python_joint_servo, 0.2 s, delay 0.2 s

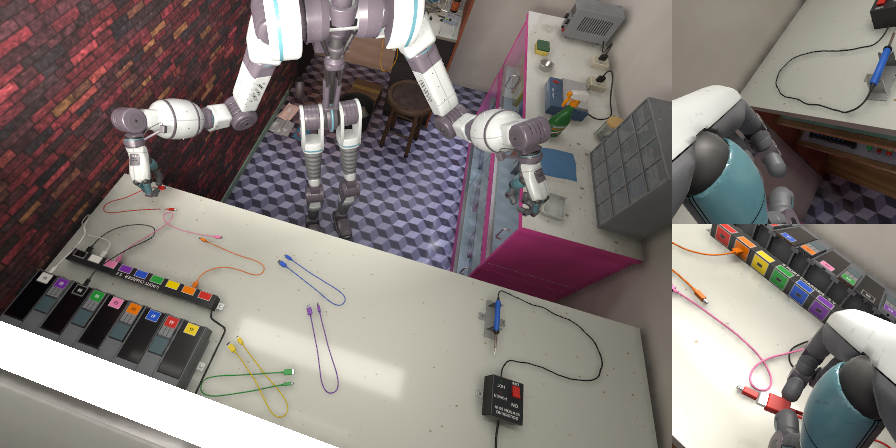R joints -9 17 70 113 51 -94 -31, 224 -714 76, 2 9 -100, 96 -26 0, 1, tips 24 43 133, 27 74 135, 9 56 79. L joints 24 31 10 113 20 -97 18, 621 482 203, 0 1 -100, -94 -34 -1, 2, tips 24 -42 133, 27 -75 135, 9 -54 93. Torso joints 568. Base. Camera 1068 -282 1102, -48 15 -86, 22 97 5
right.servo_j([-0.155, 0.302, 1.218, 1.966, 0.890, -1.633, -0.539])
right.gripper.move(0.001)
right.move_thumb(0.024, 0.043, 0.133)
right.move_index(0.027, 0.074, 0.135)
right.move_middle(0.009, 0.056, 0.079)
left.servo_j([0.415, 0.548, 0.182, 1.971, 0.358, -1.692, 0.313])
left.gripper.move(0.002)
left.move_thumb(0.024, -0.042, 0.133)
left.move_index(0.027, -0.075, 0.135)
left.move_middle(0.009, -0.054, 0.093)
torso.move(0.568)
base.move(0.000, 0.000, 0.000)

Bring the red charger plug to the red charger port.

right.servo_j([-0.145, 0.394, 1.306, 2.115, 0.914, -1.646, -0.517])
right.gripper.move(0.000)
right.move_thumb(0.025, 0.051, 0.130)
right.move_index(0.028, 0.065, 0.131)
right.move_middle(0.009, 0.055, 0.079)
left.servo_j([0.416, 0.548, 0.182, 1.971, 0.357, -1.692, 0.314])
left.gripper.move(0.003)
left.move_index(0.026, -0.075, 0.135)
